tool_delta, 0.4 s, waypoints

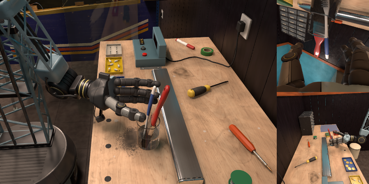R 17 475 593, 95 7 -32, 30 22 93, 130, tips 0 -80 180, 30 91 178, 0 74 183, -30 93 177. Camera 610, 0 59 81, 100 1 0

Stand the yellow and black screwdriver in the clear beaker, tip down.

R499500497500500500522t500487496i500498500m500514495r500496501
